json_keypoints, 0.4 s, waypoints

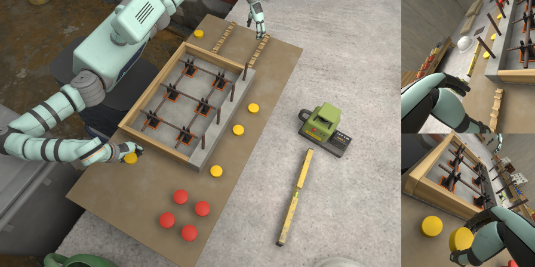R 431 -353 278, -1 -3 -100, 45 89 -3, 39, tips 13 11 105, 18 62 105, 3 63 105. L 588 345 362, -1 1 -100, -82 57 1, 66, tips 13 0 105, 18 -79 105, 4 -79 105. Base. Camera 844 -593 1217, -22 41 -88, 88 48 0
{"right": {"points": [432.2, -349.9, 398.3, 417.9, -379.2, 279.1, 444.7, -326.7, 277.5], "thumb": [12.7, 11.1, 104.6], "index": [17.9, 62.3, 105.4], "middle": [3.2, 63.0, 105.0]}, "left": {"points": [589.1, 344.2, 481.6, 553.1, 369.8, 361.9, 623.8, 320.1, 361.2], "thumb": [12.6, 0.4, 104.9], "index": [17.9, -78.7, 105.4], "middle": [3.7, -78.5, 105.0]}, "base": [0.0, 0.0, 0.000]}

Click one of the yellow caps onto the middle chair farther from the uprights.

{"right": {"points": [426.0, -246.7, 420.4, 416.0, -275.8, 302.3, 430.4, -233.8, 299.1], "thumb": [14.4, 28.6, 101.5], "index": [16.9, 50.7, 102.6], "middle": [3.6, 56.5, 103.2]}, "left": {"points": [589.0, 344.0, 482.2, 553.0, 369.7, 362.6, 623.6, 319.9, 361.9], "thumb": [12.6, 1.2, 104.9], "index": [17.9, -78.1, 105.3], "middle": [3.7, -78.7, 105.0]}}
